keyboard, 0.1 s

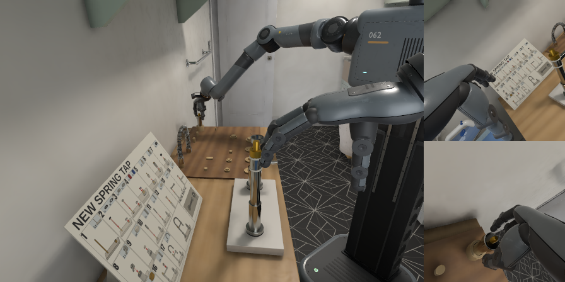R -95 474 1355, -1 100 3, -44 -3 90, 31, tips 16 14 123, 26 79 125, 6 44 74, -13 40 67. L 127 183 299, -24 97 10, 89 26 -38, 96, tips 17 13 122, 29 -106 123, 6 -107 125, -18 -107 121. Base. Camera 570, -3 42 91, 100 6 0

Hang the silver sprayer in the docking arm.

R> x7
